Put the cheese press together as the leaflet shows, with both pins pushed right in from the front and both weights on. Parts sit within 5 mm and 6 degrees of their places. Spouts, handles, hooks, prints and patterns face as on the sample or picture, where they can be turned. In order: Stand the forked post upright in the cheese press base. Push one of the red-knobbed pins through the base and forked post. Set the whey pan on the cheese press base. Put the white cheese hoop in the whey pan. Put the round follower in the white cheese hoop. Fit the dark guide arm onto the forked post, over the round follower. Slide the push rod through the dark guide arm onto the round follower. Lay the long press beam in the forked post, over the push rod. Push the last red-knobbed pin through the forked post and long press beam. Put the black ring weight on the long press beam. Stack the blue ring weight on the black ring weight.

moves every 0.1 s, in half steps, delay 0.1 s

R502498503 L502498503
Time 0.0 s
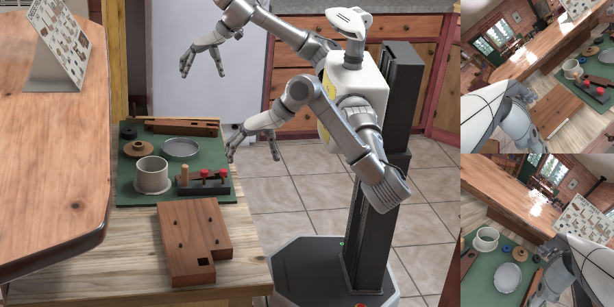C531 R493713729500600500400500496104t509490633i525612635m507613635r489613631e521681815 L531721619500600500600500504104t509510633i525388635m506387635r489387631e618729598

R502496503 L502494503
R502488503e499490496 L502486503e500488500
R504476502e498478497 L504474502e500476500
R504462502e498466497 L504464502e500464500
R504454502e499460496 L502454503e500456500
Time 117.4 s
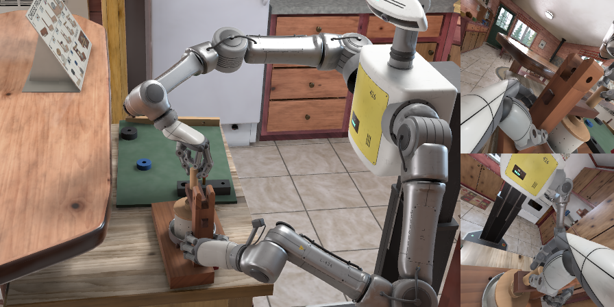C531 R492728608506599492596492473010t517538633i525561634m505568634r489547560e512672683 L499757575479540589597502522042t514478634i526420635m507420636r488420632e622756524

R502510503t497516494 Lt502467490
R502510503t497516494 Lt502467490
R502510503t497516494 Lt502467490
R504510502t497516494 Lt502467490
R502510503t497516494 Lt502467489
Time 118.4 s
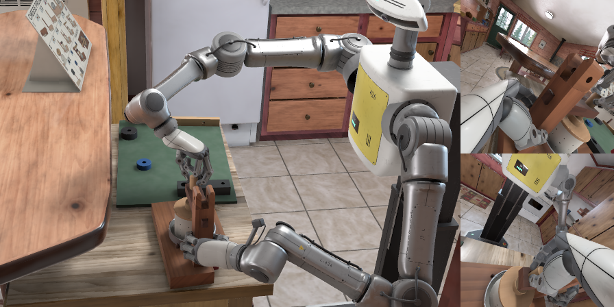C531 R492734607506599492596492473010t517538633i525561634m505568634r489547560e512675683 L499757575479540589597502522042t514478634i526420635m507420636r488420632e622756524

R502504503t497518493i500499499m500483491 Lt502467490
Rt497521492i499497499m500482491 Lt502467490
Rt498524490i499496498m500480490 Lt502467490
Rt498525489i499495498m501480489 Lt502467490
Rt498526489m501479489 Lt502467490
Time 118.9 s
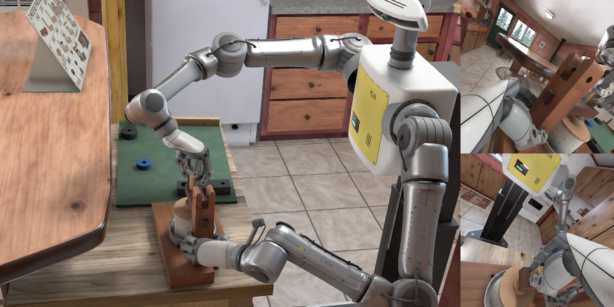C531 R492734607506599492596492473009t517539633i524560633m504568634r489547560e512676683 L499757575479540589597502522042t514478634i526420635m507420636r488420632e622756524

Rt498514495i500498499m501487494 L502500503t501481496i498512498m500507498r500503499
R502500503t500501500i500500501m497497500 L502498503t500498500i500501500m500501500r500501500
R502498503t500499500i500501500m498499500 Lt500501500i500499500m500499500r500499500
Ri500502500m498500500 L502498503
R502494503t500499500m499500499 Lt500500499i500499500m500499500r500499500
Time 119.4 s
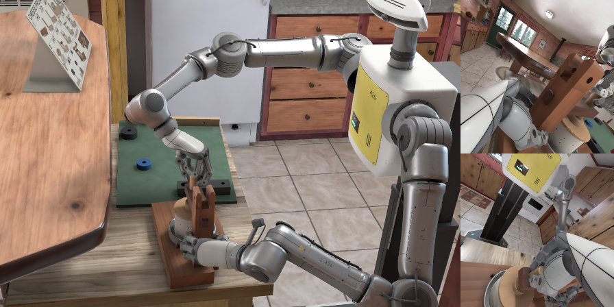C531 R492734607506599492596492473012t516537633i525560633m505569635r489547560e512675683 L499757575479540589597502522046t514480634i526418635m507418636r488419632e622756524

R502482503i500502500m499501499 Lm500499500r500499500
R502468506t499496500i500505501m500504500 Lt499504500i500496500m500496500r500495500
R502458509t499492500i500510501m501507500r500498505 Lt499509500i499492500m500493500r500492500
R500456520500498500500t499492501i500510502m502506501 Lt498511501i499489500m500491500r500490500
R497458540500494500500i501508502m502503501r500499506 Lt498510500i499489500m499490500r500490499
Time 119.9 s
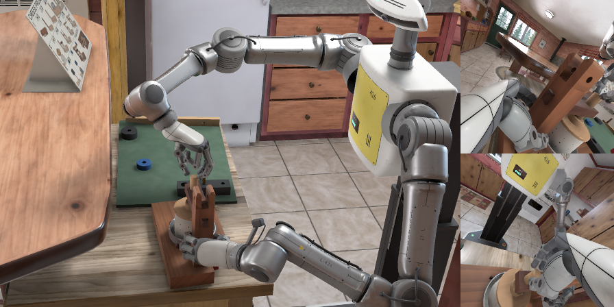C531 R491727609506600492596493474027t515530633i525570634m505576634r489545564e512671684 L500757575479540589598502522061t512488634i525410636m507411636r488411632e622756524

R493466568497488500500m502499501r500499506 Li499494500m499494500r500494499
R489476593497480500500r500499505 Lt500502500i500499500
R485486608496472498500i500501500r500499504
R484494613498466497500m500499500e498490544
R484502613498462497500i500501500
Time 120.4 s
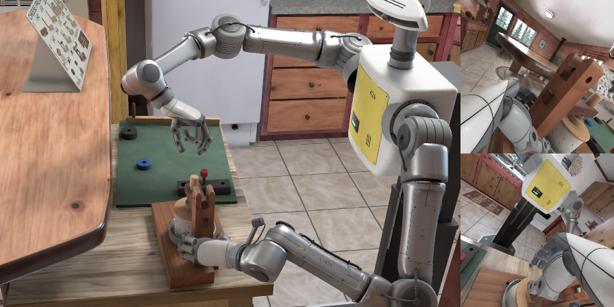C531 R488721629507599490599492490031t515527634i526574636m507575635r489544571e511667696 L499757575479540589598502522072t511493634i525405636m506405636r488405631e622756524

R486506612497462500500
R484510613497462500500
R485514615499462498500
R482516615499462498500e506486535
R483518612499464498500t500499500e508476531
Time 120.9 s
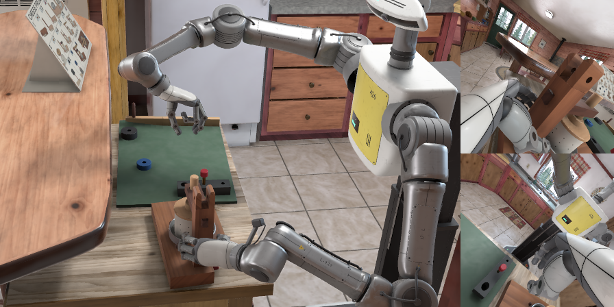C531 R483724658512599490597491524031t515527634i526574636m507575635r489544571e511665711 L499757575479540589598502522072t511493634i525405636m506405636r488405631e622756524

R484518611499464498500e510474530
R484520611496462498500e511470525
R484522613497462500500e510476527
R486522612497462500500e509488533
R484524611497462500500
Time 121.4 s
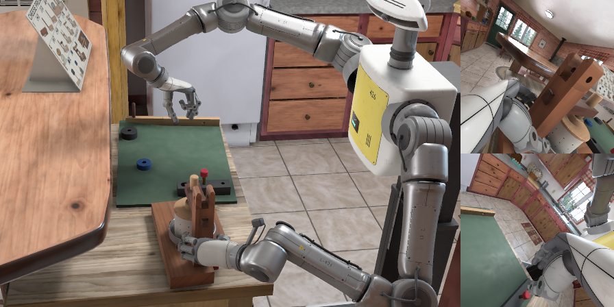C531 R479729687516598491583492555032t515526634i526574636m507575635r489544571e514657721 L500757575479540589598502522072t511493634i525405636m506405636r488405631e622756524

R483526609497462500500
R484528611497462500500
R486530609497462500500
R485530608497462500500
R485532608498462501500
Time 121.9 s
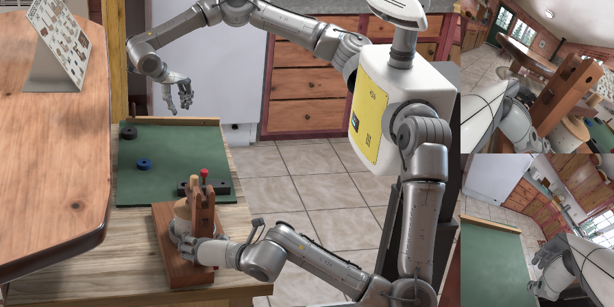C531 R474736715520598492560494580032t515526634i526574636m507575635r489544571e518656734 L499757575479540589598502522072t511493634i525405636m506405636r488405631e622756524

R485534608498462501500
R487536607497462500500
R485538605497464500500
R485540605498462501500
R487542604498462501500
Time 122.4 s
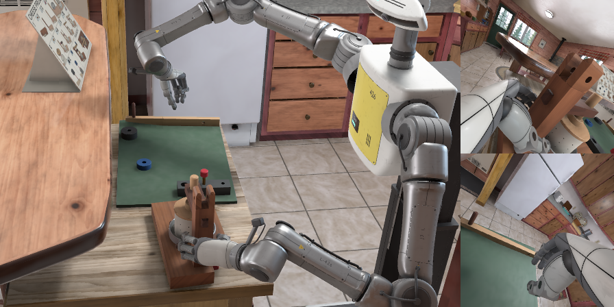C531 R470747746523597497527497596032t515526634i526574636m507575635r489544571e524659748 L499757575479540589598502522072t511493634i525405636m506405636r488405631e622756524

R487544601497462500500
R488550598496464501500
R489554593497468502500
R492556578498476501500
R495554558500484503500
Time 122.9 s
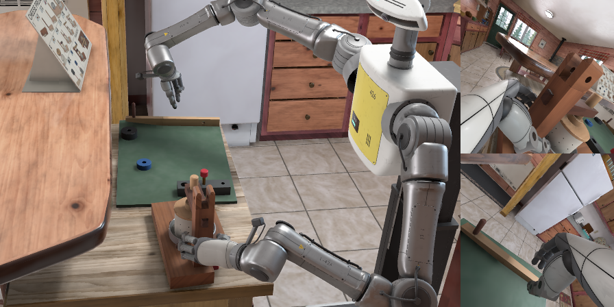C531 R466761770525597500499500600032t515526634i526574636m507575635r489544571e528666757 L499757575479540589598502522072t511493634i525405636m506405636r488405631e622756524

R499546536501490502500
R501534519501496502500
R502520506
R503508500
hold
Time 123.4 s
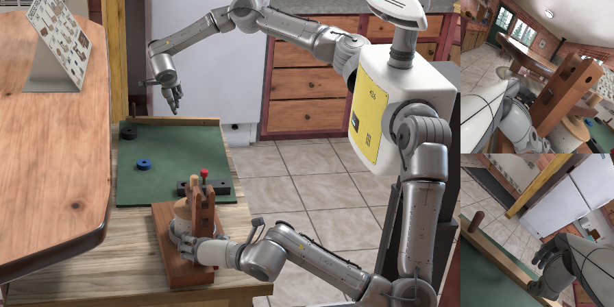C531 R466769776524597501495500600032t515526634i526574636m507575635r489544571e528671758 L499757575479540589598502522072t511493634i525405636m506405636r488405631e622756524

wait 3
R503498498
R502498496
R502496496
hold
hold
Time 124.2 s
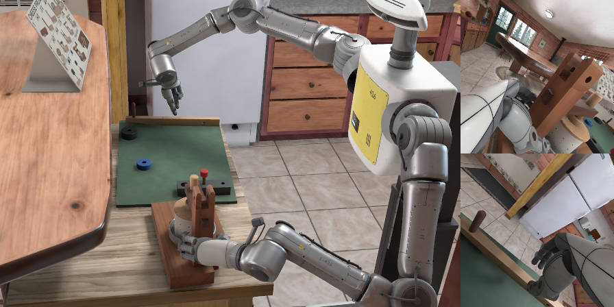C531 R466769775524597502495500600032t515526634i526574636m507575635r489544571e528671758 L499757575479540589598502522072t511493634i525405636m506405636r488405631e622756524

hold
R504508499
R504522499500498500500
R504538499
R507546500
R507540500
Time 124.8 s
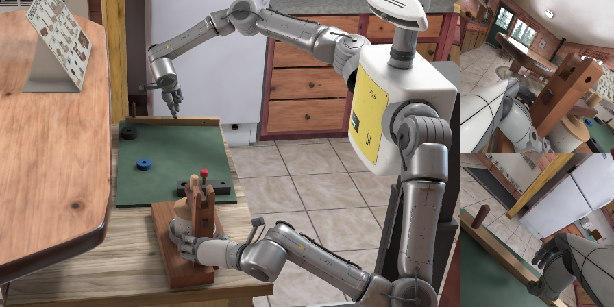C531 R466773775524597502494500600032t515526634i526574636m507575635r489544571e527674757 L499757575479540589598502522072t511493634i525405636m506405636r488405631e622756524

R506526501
R504510499
hold
hold
hold
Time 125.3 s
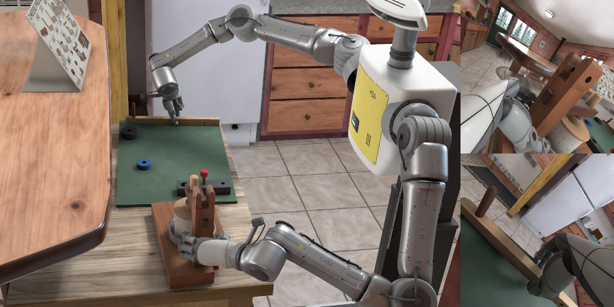C531 R467780775524597502494500600032t515526634i526574636m507575635r489544571e526678756 L499757575479540589598502522072t511493634i525405636m506405636r488405631e622756524

Rt500503500i500496500m500497500
Rt501505500i500495500m500495500
Ri500494500m500495500
Rt501504500i500494500m500495500
Rt500503500i500494500m500495500
Rt500503500i500494500m500495500
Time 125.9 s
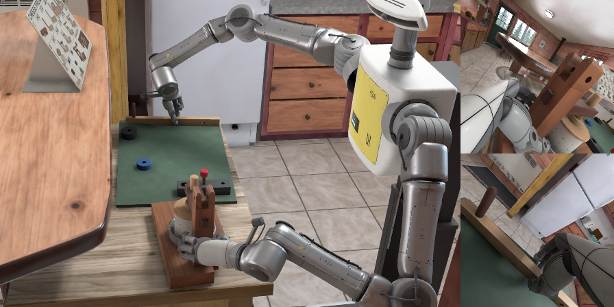C531 R467780775524597502494500600020t515532634i526567636m507568635r489544571e526678756 L499757575479540589598502522072t511493634i525405636m506405636r488405631e622756524

Rt501503500i500494500m500495500
Rt500499500i500499500m500495500
Rt501511497i499494498m500495498r500500499
Rt503525491i498489495m499491495r500500497
Rt504535485i497484493m499487492
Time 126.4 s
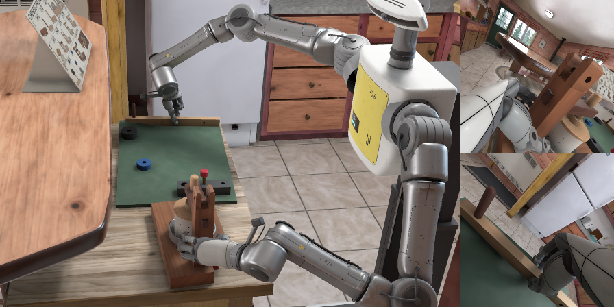C531 R467780775524597502494500600015t515532634i526563636m507563636r489544571e526678756 L499757575479540589598502522072t511493634i525405636m506405636r488405631e622756524

Rt504533486r500500497
R503490500t504532487i496483494m499486493r500500497
R503478498t503532487i496483493r500500497
R505458489t503532487r500500497
R505438474500504500500t503531487m500486493r500501497e502458496
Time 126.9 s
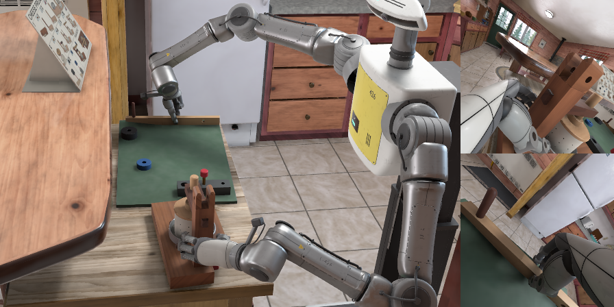C531 R467778775524597502494500600012t516535634i525563636m505563635r489544566e527675757 L499757575479540589598502522072t511493634i525405636m506405636r488405631e622756524

R509424451500508500500t503530487r500501497e497452490
R514422431500514500500t503530488r500501497e495452484 L503498498
R516424417500520500500t503530488m500487494
R515430409499524498500t502529488r500501498
R516436404499526498500t502529488i498483493
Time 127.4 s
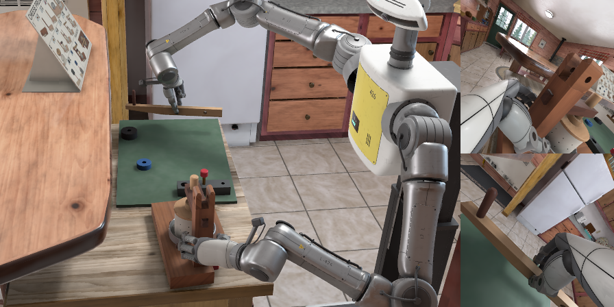C531 R470759759523597499505500600012t516535634i525563636m506563635r489545561e527662754 L499757575479540589598502522072t511493634i525405636m506405636r488405631e622756524

R515438402499526498500t502529488r500501499
R517440401499526498500t502529489i497484494
R517444398499526498500t502528489
R517446398499526498500t502528489i496485494
R519448397499526498500t502527490m500488494e478484449
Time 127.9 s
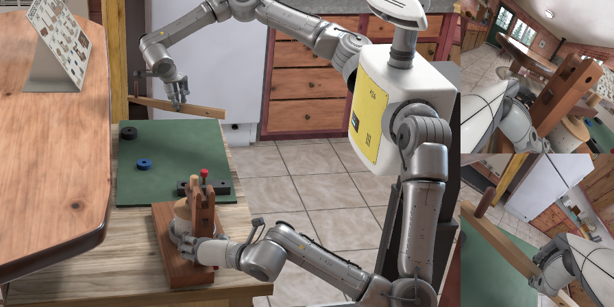C531 R473746736522597494526500597012t516535634i526563636m506563635r489546560e524657748 L499757575479540589598502522072t511493634i525405636m506405636r488405631e622756524

R519450397499526498500t502527490
R519450397499526498500t501527490
R517452395499526498500t501527490
R517454395499526498500t501526490i497486494
R519456394499526498500t501526490
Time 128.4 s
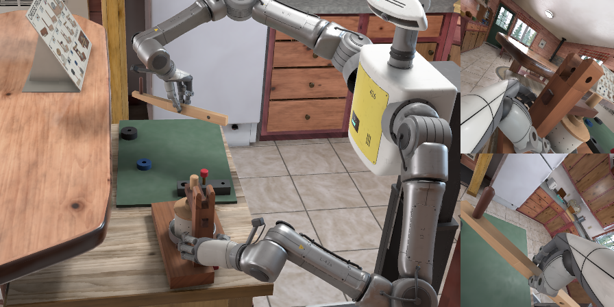C531 R477733709521597489548500588012t516535634i526563636m508563635r489546560e520653737 L499757575479540589598502522072t511493634i525405636m506405636r488405631e622756524

R519456394499526498500t501526490
R519458394497526500500t502527489e484494437
R520458396497526500500t502528489i497485494e489480431
R519458394497526500500t502528489e491482430
R519460394500526500500t502528489m498487494e490492428
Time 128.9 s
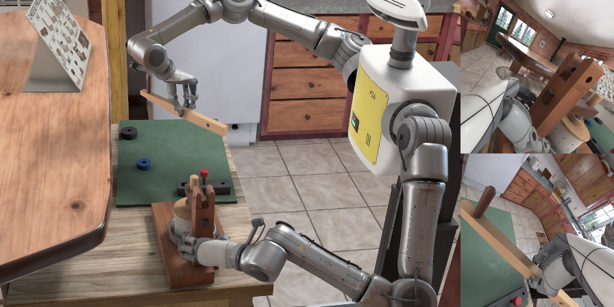C531 R481721679517597484568500573012t516535634i526563635m508563635r489546560e517648719 L499757575479540589598502522072t511493634i525405636m506405636r488405631e622756524

R519464394499526498500t502528489e489502431
R519464394497526500500t502528489
R519466394497526500500t502528489
R521468393498526501500t502528489
R520470391498526501500t502528489
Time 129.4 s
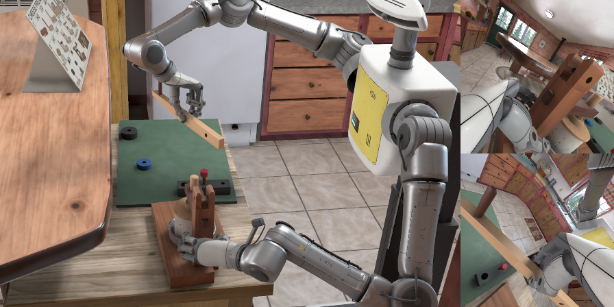C531 R485713654514597480582500557012t516535634i526563635m506563635r489546560e515647706 L499757575479540589598502522072t511493634i525405636m506405636r488405631e622756524

R520472391497526500500t502528489
R520476391497526500500t502528489
R520480391497526500500t502528489e506516421
R520486391497524500500t502528489e509520414
R521494393498520501500t502528489
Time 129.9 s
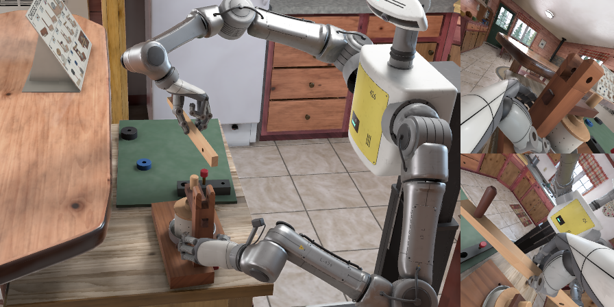C531 R490706625509597478593500537012t516535634i526563635m506563635r489546560e516650688 L499757575479540589598502522072t511493634i525405636m506405636r488405631e622756524

R519508407498516501500t502528489
R514522431498510501500t502528489
R508528457t502528489
R505526479497502500500t502528489
R504518495t502528489
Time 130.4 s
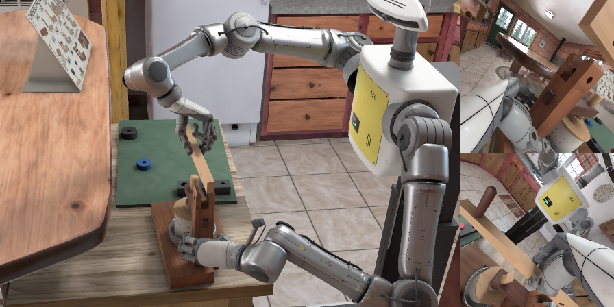C531 R493710603506597477597500526012t516535634i526563635m506563635r489546560e518657670 L500757575479540589598502522072t511493634i525405636m506405636r488405631e622756524

Rt502528489
R505500504t501528489
Rt501528489
Rt501528489
Rt501528489
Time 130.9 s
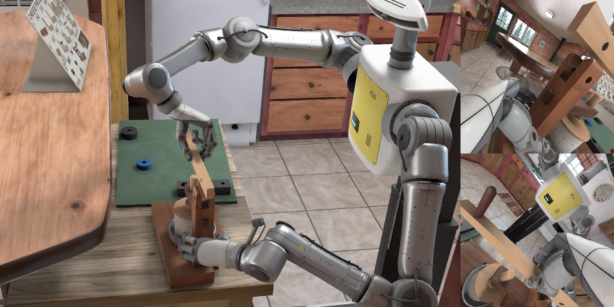C531 R493712602507597477597500525012t516535634i526563635m506563635r489546560e518659669 L500757575479540589598502522072t511493634i525405636m506405636r488405631e622756524

Rt501528489
R503498508t501528489
R504498509t501528489
Rt501528489
Rt501528489
Rt501528489
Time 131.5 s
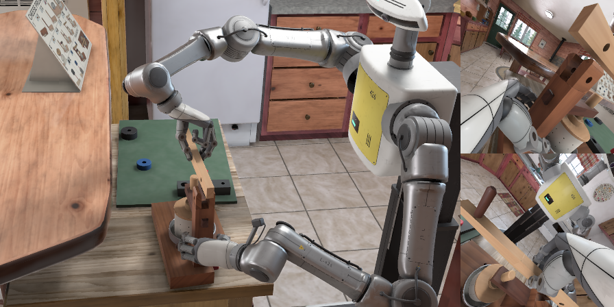C531 R493712602506597476597500525012t516535634i526563635m506563635r489546560e518658670 L500757575479540589598502522072t511493634i525405636m506405636r488405631e622756524

Rt501528489
R504500502t501528489
R504504502500502500500t501528489
R504508502502502499500t501528489
R504508502t501528489
R503510500t501528489
R504510502500502500500t501528489
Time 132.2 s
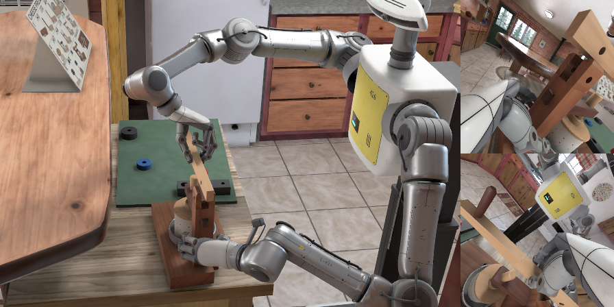C531 R493714602507597477597499524012t516535634i526563635m506563635r489546560e518660670 L500757575479540589598502522072t511493634i525405636m506405636r488405631e622756524

R504510505t501528489
R504508505t501528489
R504508505t501528489
R502510503t501528489
R502510503t501528489
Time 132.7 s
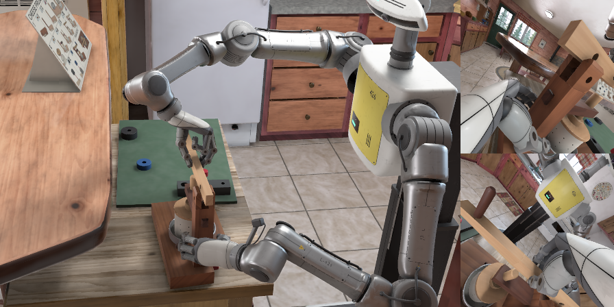C531 R493717602507597477597499524012t516535634i526563635m506563635r489546560e517662670 L500757575479540589598502522072t511493634i525405636m506405636r488405631e622756524

R502510503t501528489
R504508505t501528489
R504508505t501528489
R502510503t501528489
R502510503t501528489
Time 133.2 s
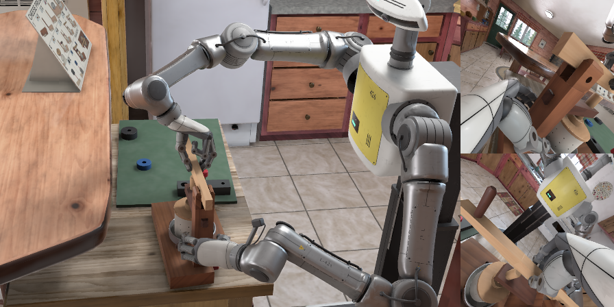C531 R493720602507597477597499524012t516535634i526563635m506563635r489546560e517663670 L499757575479540589598502522072t511493634i525405636m506405636r488405631e622756524

R502510503t501528489
R504510505t501528489
R504510505t501528489
R504508505t501528489
R502506503t500528489
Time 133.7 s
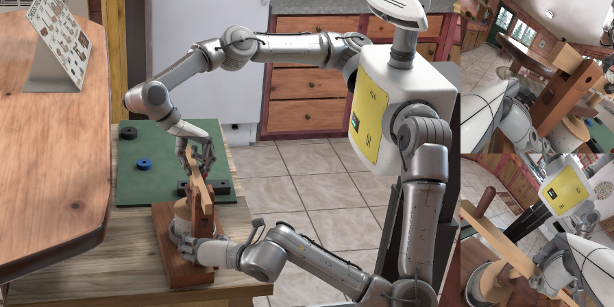C531 R493724602507597477597499524012t516535634i526563635m506563635r489546560e517665669 L500757575479540589598502522072t511493634i525405636m506405636r488405631e622756524

R504504502t500528489
R505504504t500528489
R504504505t500528489
Rt500528489
Rt500528489
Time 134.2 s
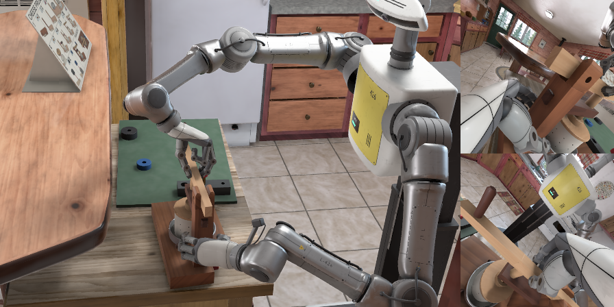C531 R493725602507597477597499524012t516535634i526563635m506563635r489546560e517666669 L500757575479540589598502522072t511493634i525405636m506405636r488405631e622756524

Rt500529489
Rt500529489
Rt500526491i497486495m500489495 Lm500501500r500501500
Rt500512497i499494498m500495498 L502492503504500502500t501496500i500504500m500504500r500504500
R502498503t500500499i500501500m499500500 L501484502510498503500t500495500i499502500m500501499
Rt500499500m499501500 L501476502518498504500t500501500i499500500r500501500
Ri500501500 L501468502524498505500t500499500i500501500m500502500r500501500
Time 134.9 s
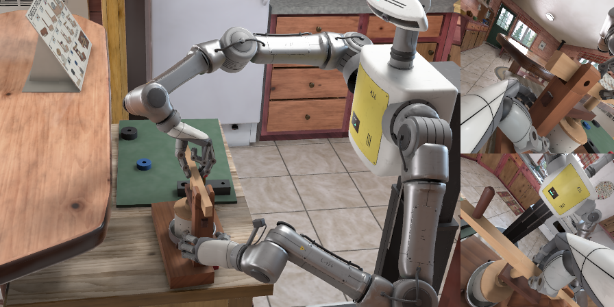C531 R493725602507597477597499524015t516533634i526564636m506564635r489546560e517666669 L499755575478535591597502523066t512489634i525408636m506407635r488408631e622756524

R504490505t500500499i500501500m500501500 L502464503526498505500t500492500i500505500m500504500
R505480504t500499500i500502500m500502500 L502462503529500506500t500501500i500499500m501500500
R506468505498502501500t499495500i500506500m500507500r500499502 L502464503529500506500t500501500i500501500m501500500
R509458508t499492500i500510500m501510500r500499505 L502464503526498505500t500503500
R515460521500504500500t499492500i499511500m501510500r500499506 L501470504521498505500m500501500
